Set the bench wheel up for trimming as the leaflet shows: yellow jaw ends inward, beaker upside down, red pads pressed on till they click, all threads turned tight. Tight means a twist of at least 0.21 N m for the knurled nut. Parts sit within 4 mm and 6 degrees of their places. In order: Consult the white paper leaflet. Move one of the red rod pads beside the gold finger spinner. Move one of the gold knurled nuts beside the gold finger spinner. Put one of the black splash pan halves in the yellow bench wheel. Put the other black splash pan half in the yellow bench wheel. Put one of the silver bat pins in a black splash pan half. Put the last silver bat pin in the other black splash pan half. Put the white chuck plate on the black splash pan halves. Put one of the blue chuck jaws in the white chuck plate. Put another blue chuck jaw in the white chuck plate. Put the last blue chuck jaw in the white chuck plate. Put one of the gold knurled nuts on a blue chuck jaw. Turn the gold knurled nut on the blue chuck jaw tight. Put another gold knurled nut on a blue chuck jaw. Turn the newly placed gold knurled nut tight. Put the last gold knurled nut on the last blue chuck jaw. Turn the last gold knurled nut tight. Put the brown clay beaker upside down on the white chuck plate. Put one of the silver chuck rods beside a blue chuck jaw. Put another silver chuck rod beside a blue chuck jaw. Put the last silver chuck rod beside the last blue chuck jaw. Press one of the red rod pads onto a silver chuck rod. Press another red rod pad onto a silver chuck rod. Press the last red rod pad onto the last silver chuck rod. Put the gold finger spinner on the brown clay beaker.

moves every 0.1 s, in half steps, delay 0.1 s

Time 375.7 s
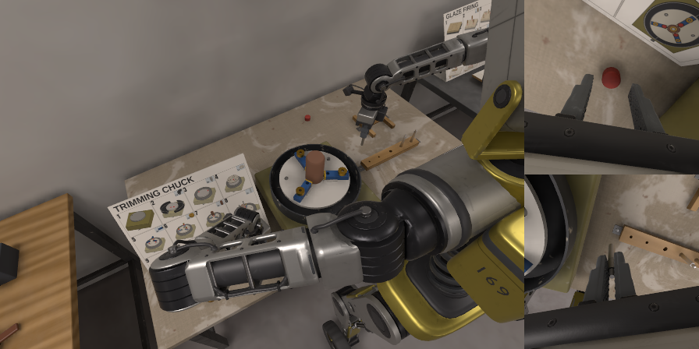C552 R558670410501600500557500582008e625595411 L468712331500600500576500565046e451607281

R413456463500530502500
R413456463500528500500
R411456463500528500500
R411456463500530500500
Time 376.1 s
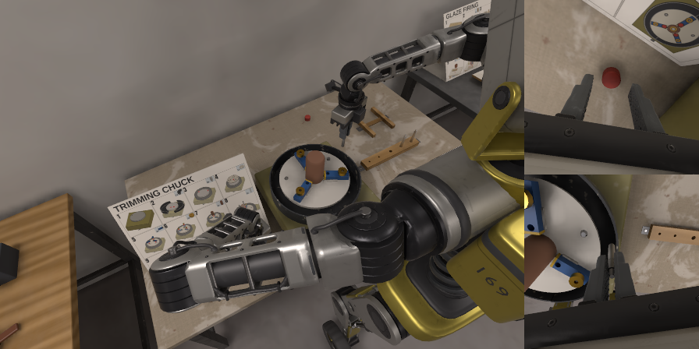C552 R539660403500600500573500568008e607592408 L468712331500600500576500565046e451607281

R412456461500530502500
R415458462500530502500
R425472467500526500500
R438490475500522500500
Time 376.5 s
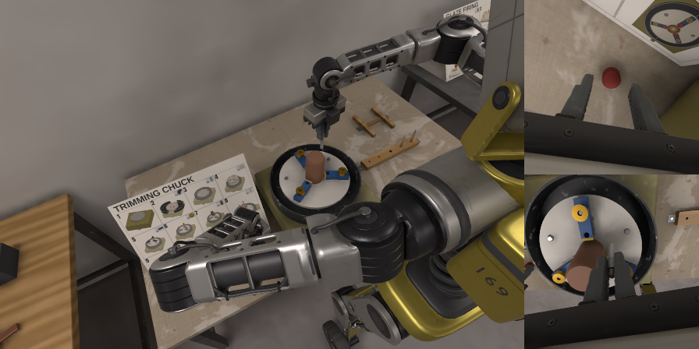C552 R520651394500600500586500550008e590589402 L468712331500600500576500565046e451607281

R460518485500514502500
R481544492
R494562497
R498562500
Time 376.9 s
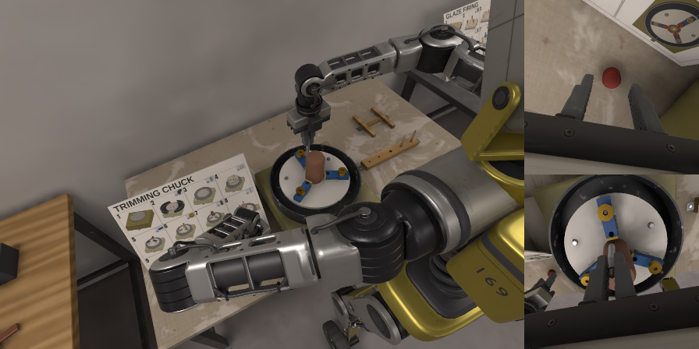C552 R513657391500600500590500543008e584593399 L468712331500600500576500565046e451607281

R500540500
hold
hold
hold
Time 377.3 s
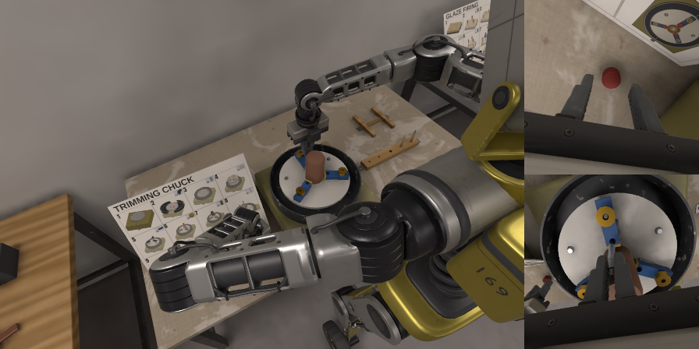C552 R513663391500600500590500543008e584596398 L468712331500600500576500565046e451607281

hold
R500504500
R500508502
R500512502500500498500
R502512502
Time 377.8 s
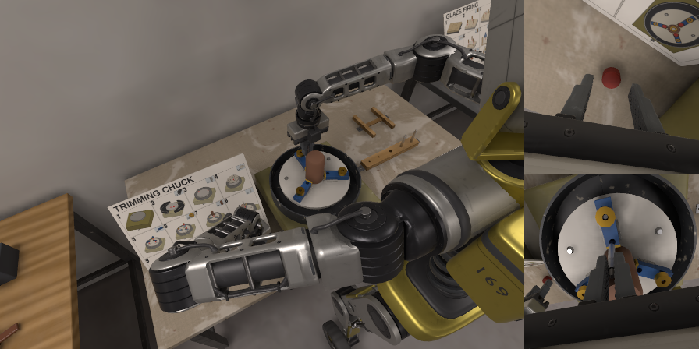C552 R513664392500600500590500543008e584597398 L468712331500600500576500565046e451607281

R502512500
R500510502
R500510500
R500512500
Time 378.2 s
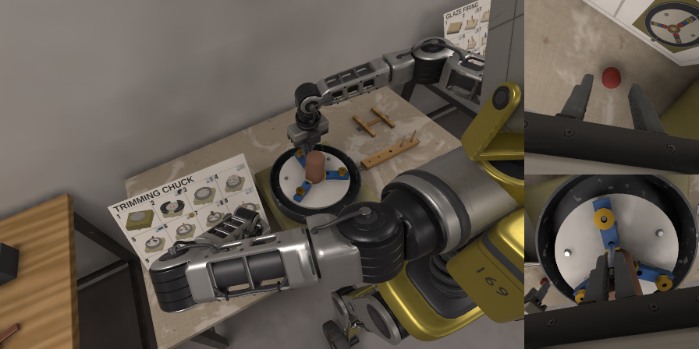C552 R513667392500600500590500543008e583598398 L468712331500600500576500565046e451607281

R500512500
R500512500
R500510500
R500510500
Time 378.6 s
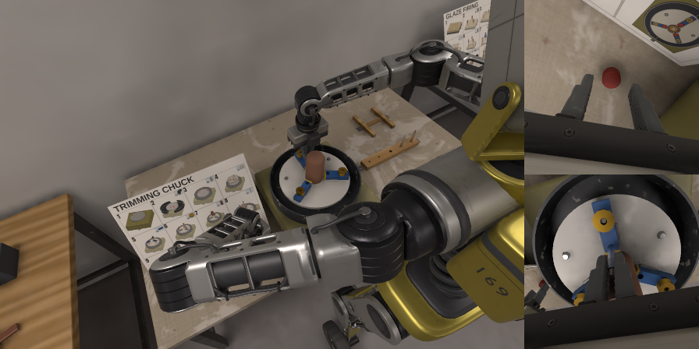C552 R513669392501600500590500543008e583600398 L468712331500600500576500565046e451607281

R500510500
R500512500
R500512500
R500510500
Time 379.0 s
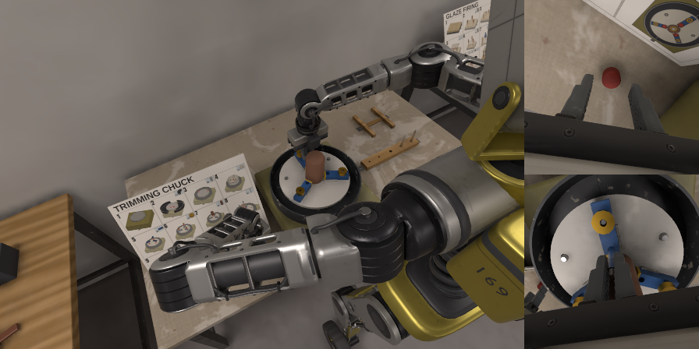C552 R513672392500600500590500543008e583601397 L468712331500600500576500565046e451607281

R500506500
hold
hold
R500500500
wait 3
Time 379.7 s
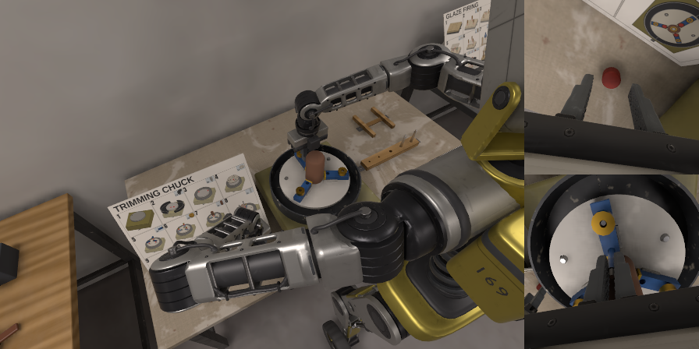C552 R513672392500600500590500543008e583601397 L468712331500600500576500565046e451607281

R500500500500500500513
hold
hold
hold
R500486500
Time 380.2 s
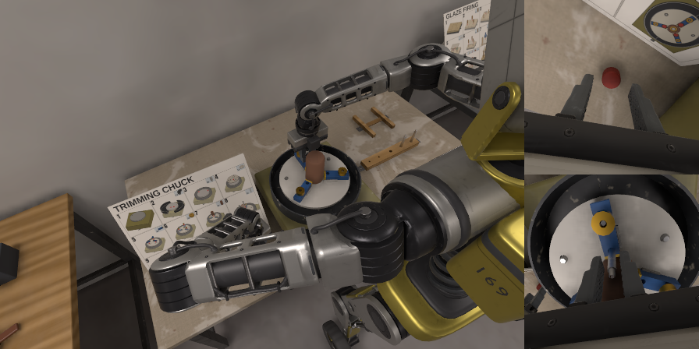C552 R513672392500600500590500543021e583601397 L468712331500600500576500565046e451607281

R500448500
R502416502
R507414507
R517436520500496500504
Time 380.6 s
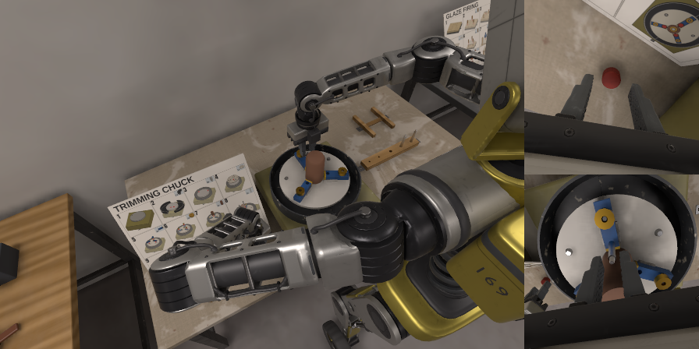C552 R513660392500600500590500543021e585593399 L468712331500600500576500565046e451607281

R531470538500486500500
R545502555500478500500
R555526568500474500500
R560538573500474500500
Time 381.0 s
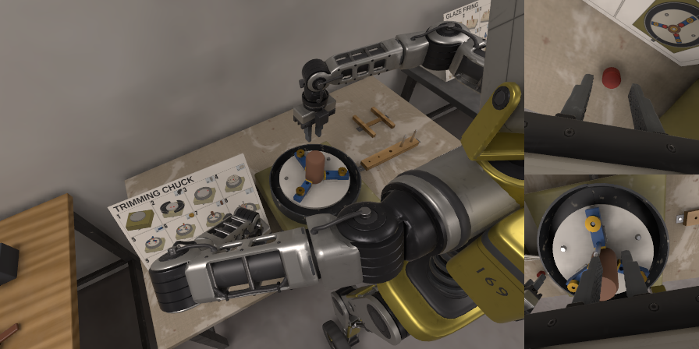C552 R521656401500600500585500553025e594592404 L468712331500600500576500565046e451607281

R560542575500472498500
R560542575500472498500
R564544573500474500500
R567542566500474500500
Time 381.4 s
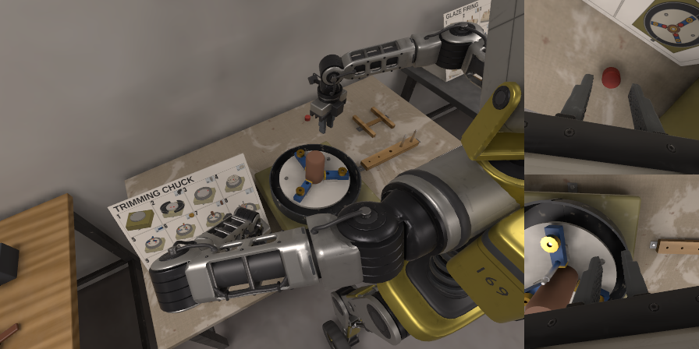C552 R534664417501600500572499569025e605597408 L468712331500600500576500565046e451607281

R570540558500472500500
R575538549500472500500
R581538538500476500500
R586536528500478500500
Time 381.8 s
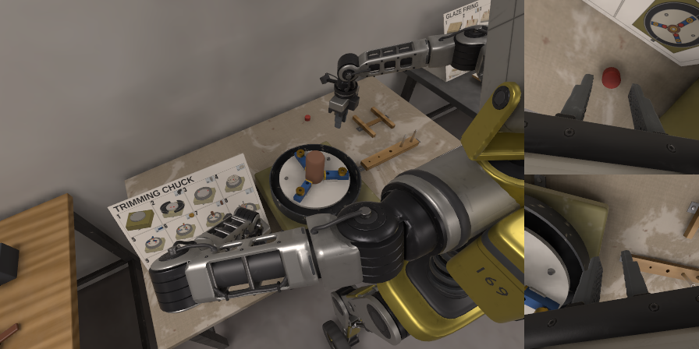C552 R549673429500600500557500582025e618601410 L468712331500600500576500565046e451607281

R591536517500478500500
R596536510500478500500
R599534506500478500500
R599532504500478500500
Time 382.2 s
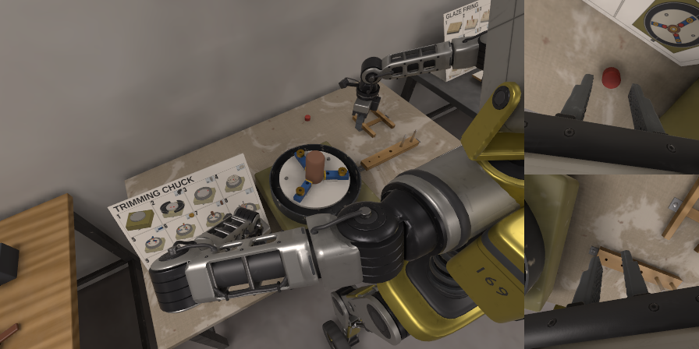C552 R569681432500600500543500590025e636603409 L468712331500600500576500565046e451607281

R599534502500478500500
R599536500500478500500e574502479
R599534502500478500500e568496477
R599534502500478498500
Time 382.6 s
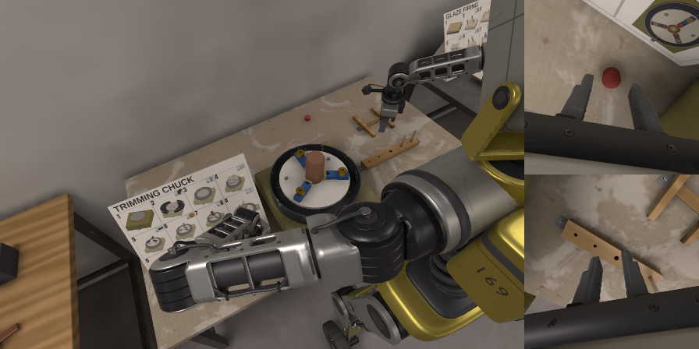C552 R590688433500600500528500596025e652603405 L468712331500600500576500565046e451607281

R599534504500478500500
R585530501500480500500
R548516500
hold
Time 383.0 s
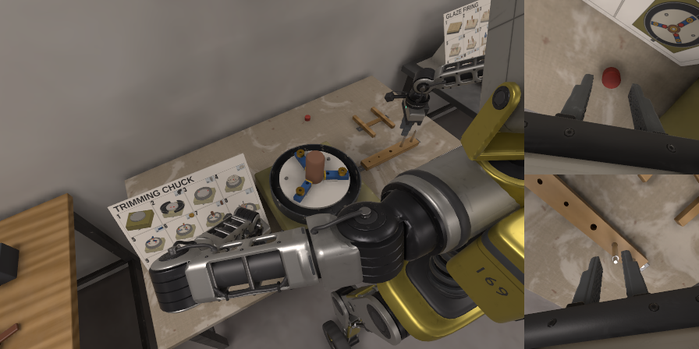C552 R609695433500600500513500599025e663604400 L468712331500600500576500565046e451607281

hold
hold
R500520502 L500500500
R500542502
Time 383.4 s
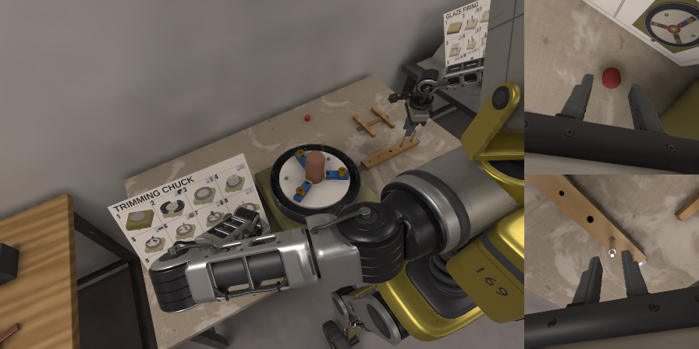C552 R610695433500600501513499599025e662604400 L468712331500600500576500565046e451607281

R500552500
R500546500
R500532500
R498518500
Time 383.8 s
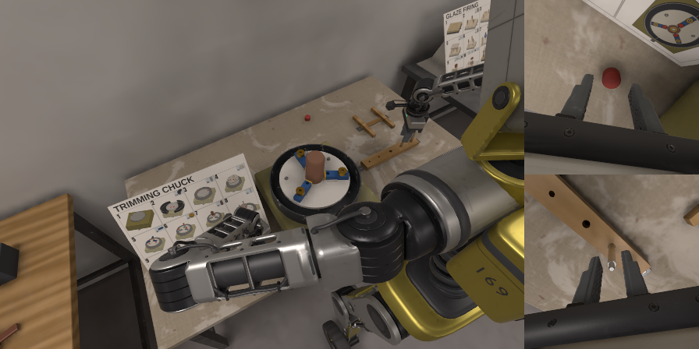C552 R610705433500600500513500599025e659609401 L468712331500600500576500565046e451607281

hold
R500502502
R500500502500500500474
R500500500
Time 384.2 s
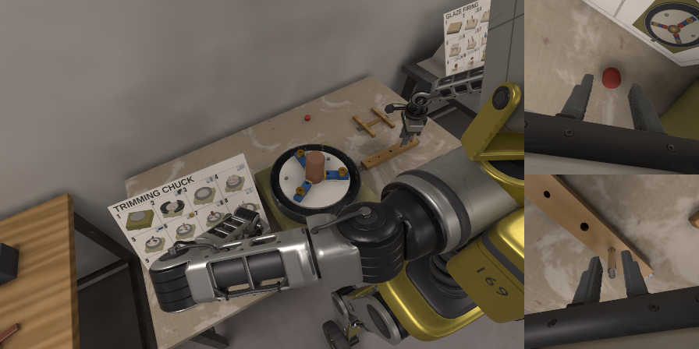C552 R610706434500600500513500599025e658609401 L468712331500600500576500565046e451607281

hold
hold
R500492500
R500456500
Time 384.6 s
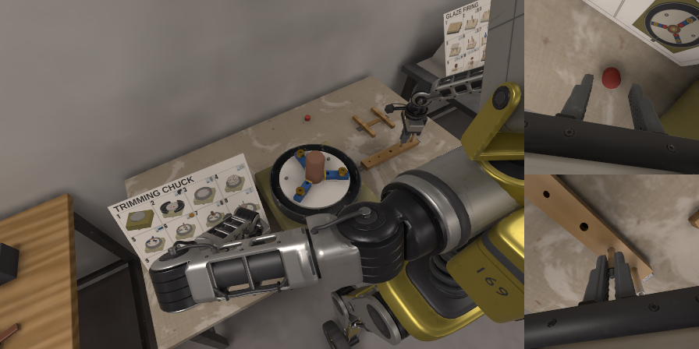C552 R610706433500600500513500599009e659609401 L468712331500600500576500565046e451607281

R500418500
R493402495
R482408488498498500500
R461424479498488500500e499470504
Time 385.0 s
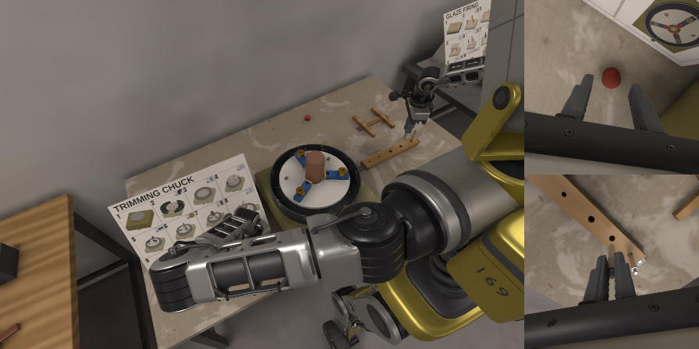C552 R608687432500600501512500599009e664602399 L468712331500600500576500565046e451607281

R443438467500478498500e485472512
R428448455500474498500e468480520
R421456449498474500500
R417458448498474500500
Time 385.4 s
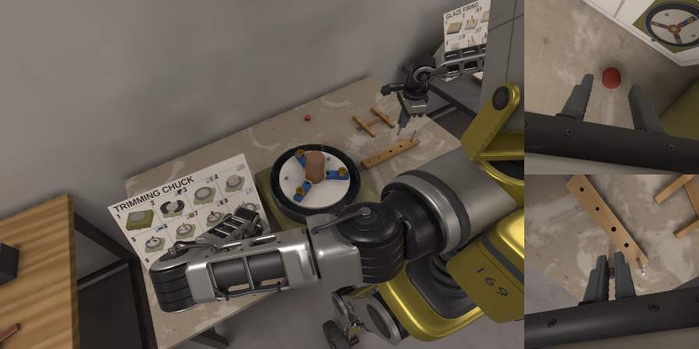C552 R594676424500600500495500600009e659597403 L468712331500600500576500565046e451607281

R417458448500474500500
R415458448500474500500
R417458448500474500500
R417456448500472500500e428480521
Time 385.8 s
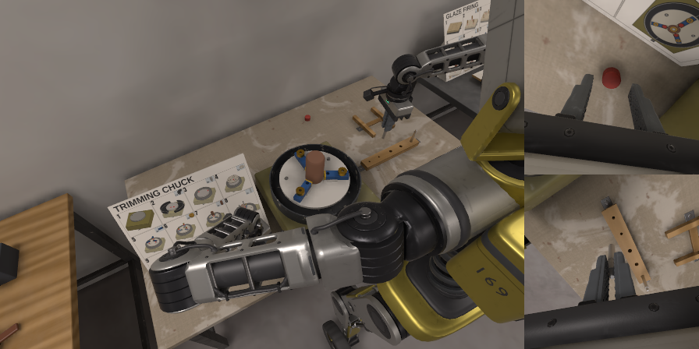C552 R576666412500600500476500597009e646595408 L468712331500600500576500565046e451607281

R417458448500472500500e422476518 Le499496504
R415458448500474500500
R417458448498474500500
R417454450498474502500
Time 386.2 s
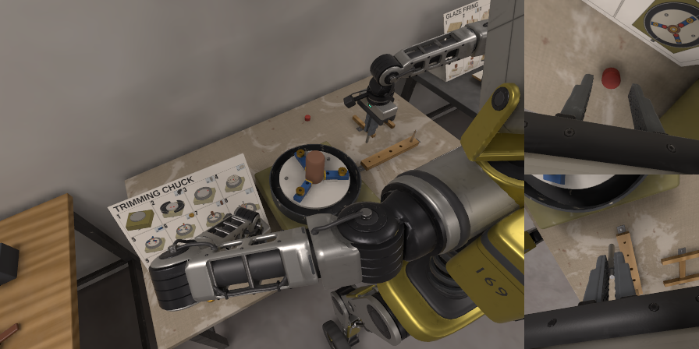C552 R558657401501600500457500590009e628590411 L468712331500600500576500565046e451606281

R417458450500474500500
R415458450500474500500
R417458448500474500500
R417458448500474502500
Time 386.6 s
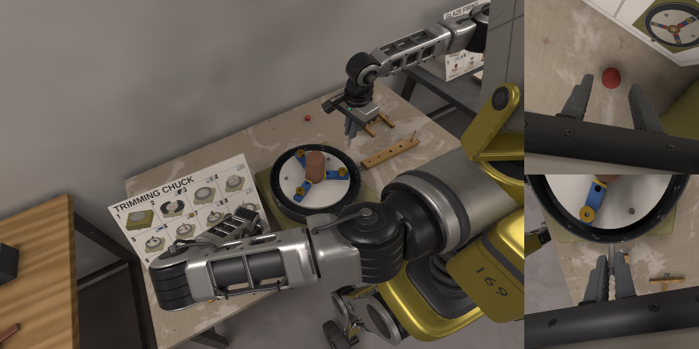C552 R540648390501600500440500580009e609587409 L468712331500600500576500565046e451606281

R417456448500472502500
R417458448500472500500
R417460450500474500500
R424470453500474502500
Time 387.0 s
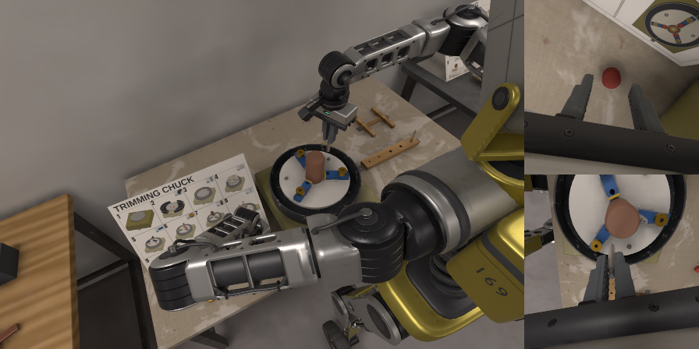C552 R522639379501600500425500567009e591583401 L468712331500600500576500565046e451606281

R434486460500476502500
R454518471500484500500
R474550483
R489576493
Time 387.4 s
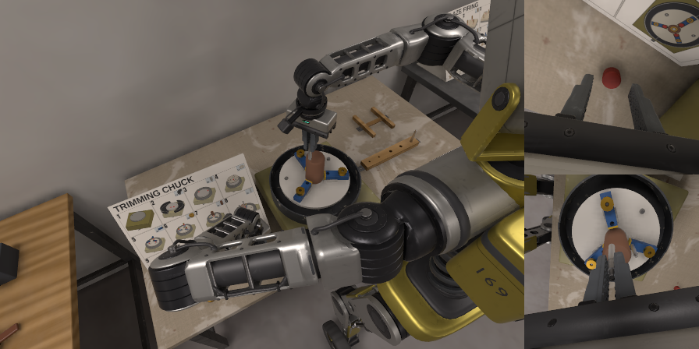C552 R512642373501600500418501557008e580585395 L468712331500600500576500565046e451606281

R496588500
R500592502
R500586500
R500554500
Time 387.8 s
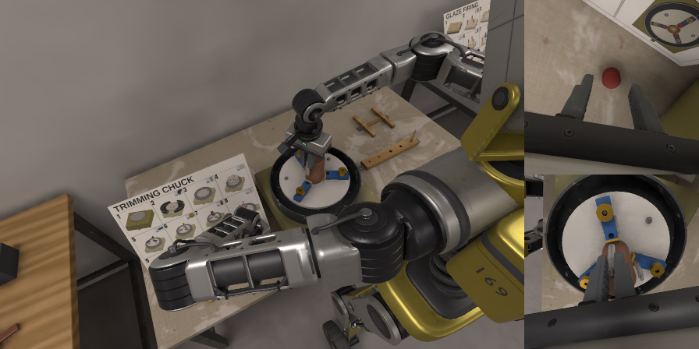C552 R512661373501600500418501557008e579595395 L468712331500600500576500565046e451606281

R500520500500500502500
hold
hold
R500498500
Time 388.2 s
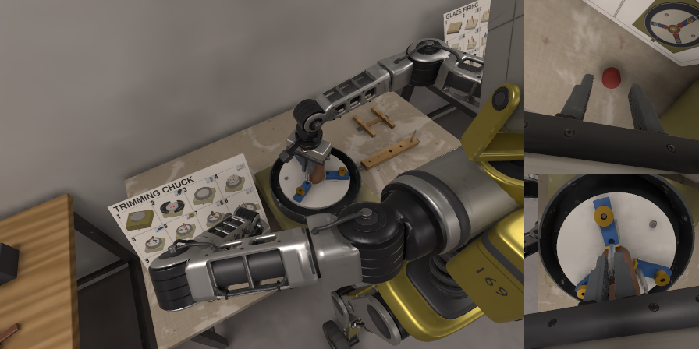C552 R512663373500600500418500557008e579596395 L468712331500600500576500565046e451606281

hold
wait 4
R500506500
R500510500
R500512500
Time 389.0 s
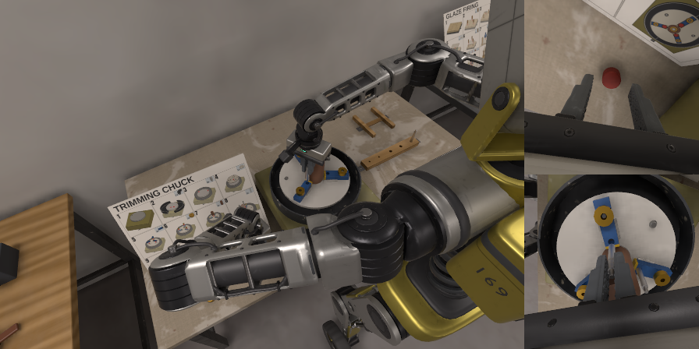C552 R512664373500600500418500557008e579597395 L468712331500600500576500565046e451606281

R500512500
R500512498
R500512498
R500510500
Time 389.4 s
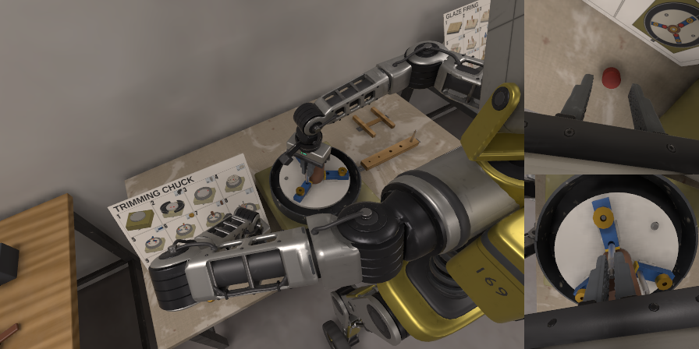C552 R511667373500600500418500557008e579598395 L468712331500600500576500565046e451606281

R500510500
R500510500
R502514502
R500512502
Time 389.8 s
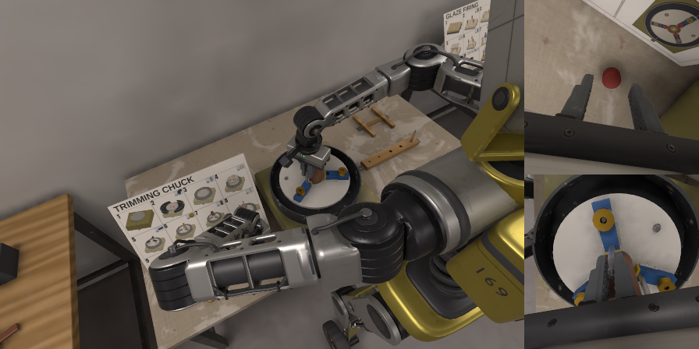C552 R511669372500600500418500557008e579599395 L468712331500600500576500565046e451606281

R500512502
R500512502
R502512502
R502510502
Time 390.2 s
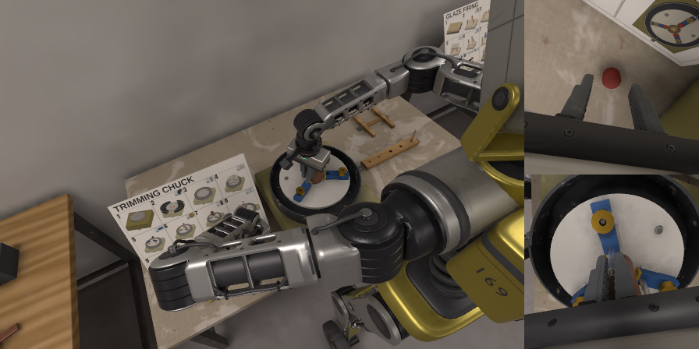C552 R511672372500600500418500557008e579601394 L468712331500600500576500565046e451606281

R500508502
hold
hold
R502502502500500500513
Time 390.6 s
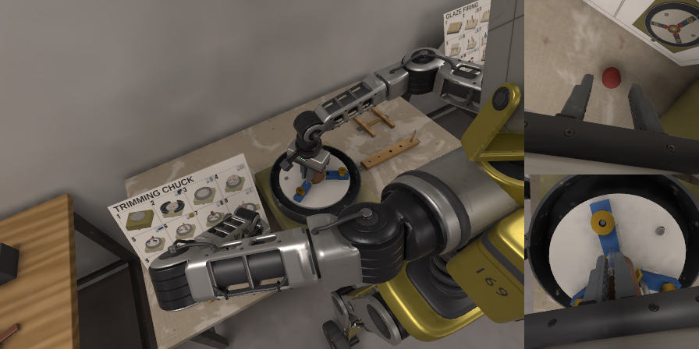C552 R511672372500600500418500557008e578601394 L468712331500600500576500565046e451606281

hold
R500502500
hold
R500492498
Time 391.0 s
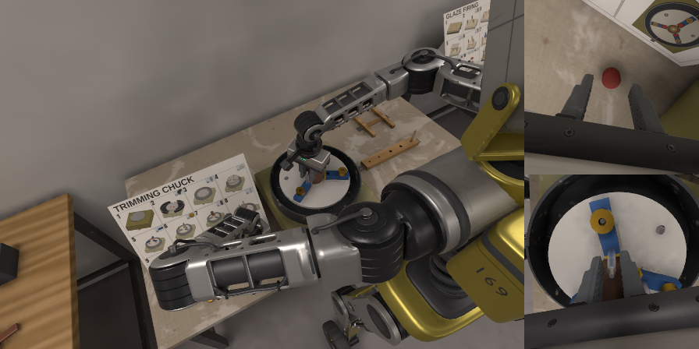C552 R512673373500600500418500557021e579601394 L468712331500600500576500565046e451606281

R500454500
R500410500
R500390500
R504396503500500500504e509438505
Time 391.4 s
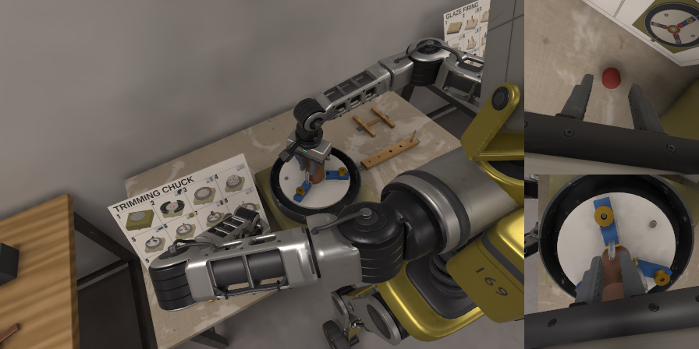C552 R512657373500600500418500557021e580593395 L468712331500600500576500565046e451606281

R520424514
R539456523500498498500
R563496536500496498500
R576522547500494500500
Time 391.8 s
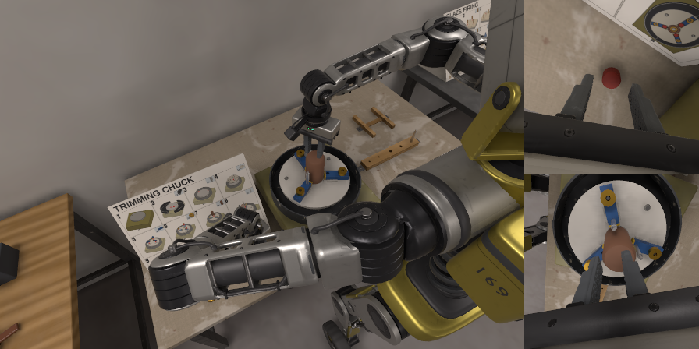C552 R519647377500600500417500556025e588586400 L468712331500600500576500565046e451606282

R585538552
R589542553500496500500
R589544553500494500500
R589542553500494498500
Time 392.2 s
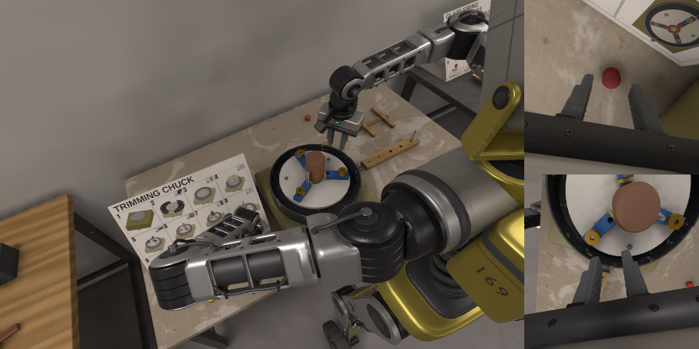C552 R538655389499600500415499553025e607590408 L468712331500600500576500565046e451606282

R589542553500494498500
R589542553
R589542553500496500500
R589542553500494500500
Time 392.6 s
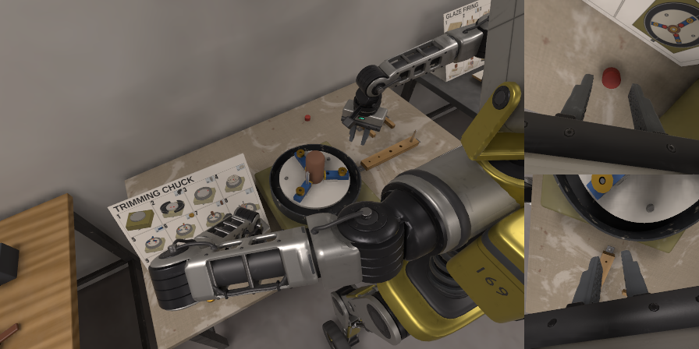C552 R557664400500600500413500550025e627594411 L468712331500600500576500565046e451606282

R589542553500494500500
R589542553500494498500e579510486
R589542553e574506483 Le502506498
R588542556500496500500e572508479
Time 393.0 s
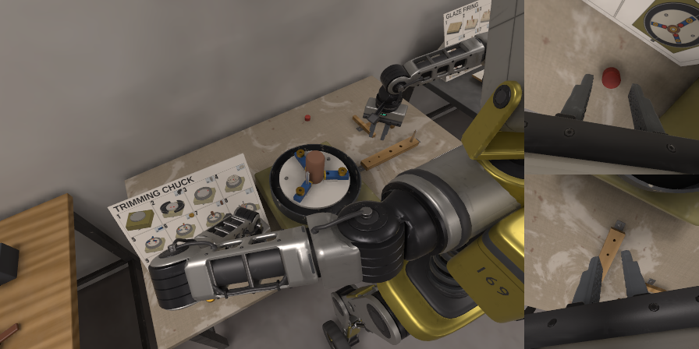C552 R576673412500600500411500546025e645597408 L468712331500600500576500565046e451606282

R589542553500494500500
R589540553500494500500
R589542553500496500500
R587542554500496500500
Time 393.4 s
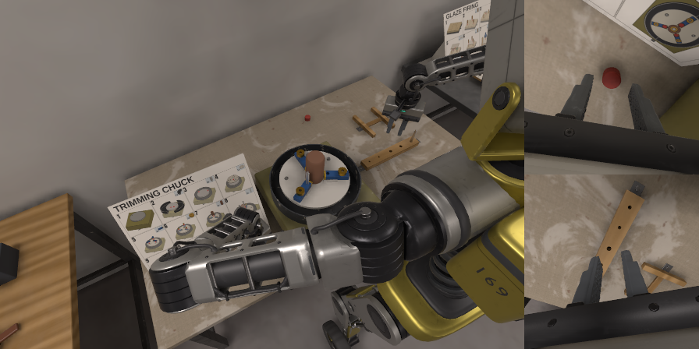C552 R595682423499600500410500543025e659599402 L468712331500600500576500565046e451607281

R589542553502494498500
R589542553502494498500
R588542556500496500500
R583538550500496500500e517508488
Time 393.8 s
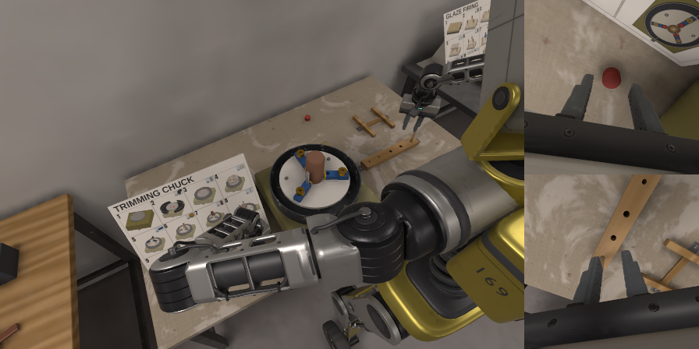C552 R614691434500600500408500539025e666602398 L468712331500600500576500565046e451607281

R552524532e509500493
hold
R500500500
hold
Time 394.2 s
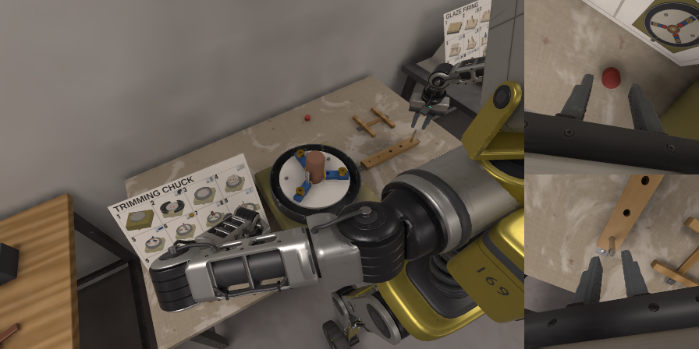C552 R621695438500600500408500538025e667602397 L468712331500600500576500565046e451607281

R500502500
R498520500
R498540500
R500550500
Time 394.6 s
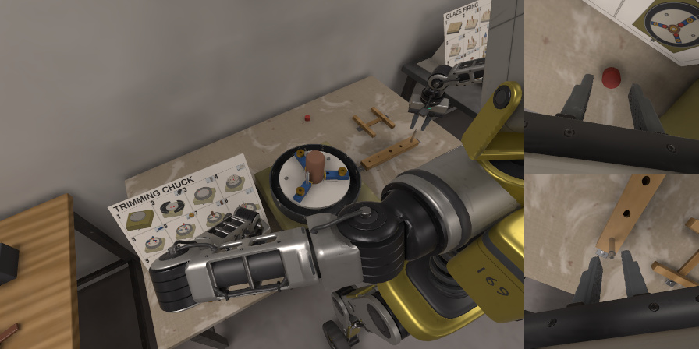C552 R621699438500600500408500538025e665604398 L468712331500600500576500565046e451607281

R500546500
R500532500
R500518500
hold
